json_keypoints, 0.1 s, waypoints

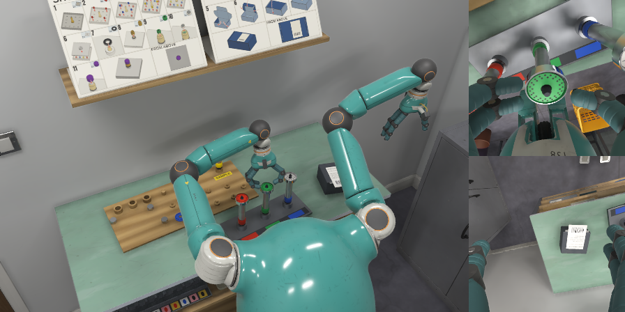R 341 -490 405, 0 0 -100, 0 100 0, 126, tips 0 -75 146, 12 74 147, -12 74 147. L 430 -37 181, -18 -8 -98, -15 -98 11, 47, tips 0 33 130, 12 -31 131, -12 -31 131. Base. Camera -671 374 1376, 72 -19 -67, -26 -96 -1
{"right": {"points": [340.9, -490.1, 525.1, 341.2, -563.4, 405.3, 341.3, -417.3, 405.0], "thumb": [0.0, -74.9, 145.6], "index": [11.5, 73.6, 146.7], "middle": [-11.5, 73.6, 146.7]}, "left": {"points": [451.1, -26.9, 298.3, 424.4, -69.7, 184.4, 434.7, -4.1, 176.9], "thumb": [0.0, 32.7, 129.8], "index": [11.5, -31.1, 130.7], "middle": [-11.5, -31.1, 130.8]}, "base": [0.0, 0.0, 0.000]}

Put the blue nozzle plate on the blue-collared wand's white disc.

{"right": {"points": [341.7, -490.5, 524.8, 341.7, -563.6, 404.8, 341.7, -417.5, 404.8]}, "left": {"points": [450.6, -26.8, 321.4, 424.5, -69.7, 207.5, 434.6, -4.4, 200.0], "thumb": [0.0, 32.6, 129.9], "index": [11.5, -31.4, 130.6], "middle": [-11.5, -31.4, 130.7]}, "base": [0.0, -0.2, 0.000]}
